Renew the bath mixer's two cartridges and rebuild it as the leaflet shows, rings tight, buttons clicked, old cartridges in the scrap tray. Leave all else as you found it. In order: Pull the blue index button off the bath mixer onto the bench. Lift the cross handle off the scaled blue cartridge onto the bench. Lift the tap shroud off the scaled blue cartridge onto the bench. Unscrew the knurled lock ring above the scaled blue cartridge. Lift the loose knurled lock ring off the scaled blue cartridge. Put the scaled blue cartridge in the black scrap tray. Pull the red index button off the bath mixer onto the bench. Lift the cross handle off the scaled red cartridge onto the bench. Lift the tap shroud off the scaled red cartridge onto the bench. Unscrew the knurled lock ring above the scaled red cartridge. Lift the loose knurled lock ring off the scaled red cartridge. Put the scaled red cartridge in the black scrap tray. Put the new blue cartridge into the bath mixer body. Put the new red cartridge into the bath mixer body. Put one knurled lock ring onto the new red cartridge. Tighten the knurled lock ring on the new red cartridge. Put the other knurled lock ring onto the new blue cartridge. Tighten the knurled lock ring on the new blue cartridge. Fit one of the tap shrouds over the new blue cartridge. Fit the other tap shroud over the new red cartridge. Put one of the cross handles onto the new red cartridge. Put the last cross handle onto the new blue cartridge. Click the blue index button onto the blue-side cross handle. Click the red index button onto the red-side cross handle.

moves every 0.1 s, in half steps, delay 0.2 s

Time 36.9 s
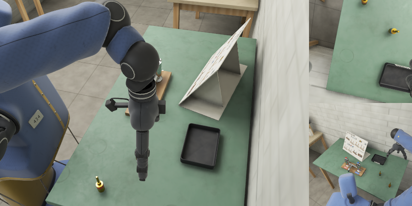C547 R488646352499600500510500599152t500408677i515590678m485590678e390559299

R497498502
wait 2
Re507498492
R500498503e507494489
Re507492487
Re509492485
R497498502e509490483
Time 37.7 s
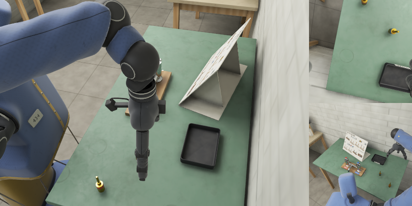C547 R488646352499600500510500599152t500408677i515590678m485590678e391557298

Re511488481
Re511484481
Re512484480
Re514484479
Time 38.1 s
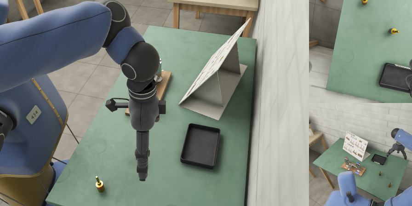C547 R488646352499600500510500599152t500408677i515590678m485590678e393553295

Re514482479
Re514480479
Re514480479
Re515480480
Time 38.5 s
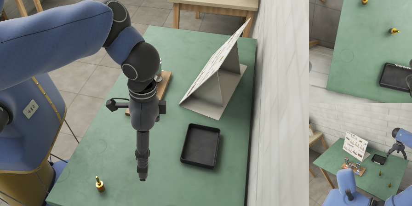C547 R488646352499600500510500599152t500408677i515590678m485590678e396549292

Re515480480
Re515480480
Re513480482
Re515480483
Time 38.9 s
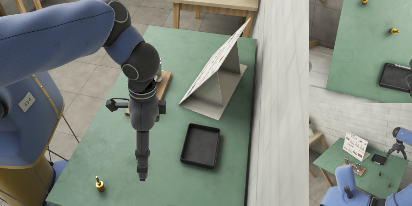C547 R488646352499600500510500599152t500408677i515590678m485590678e399543288

Re515480483
Re516480485
Re514480486
Re514480486
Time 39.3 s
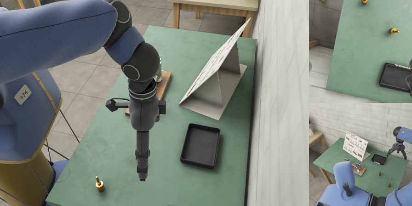C547 R488646352499600500510500599152t500408677i515590678m485590678e402537286

Re514480486
Re513484487
Re511488488
Re510492490
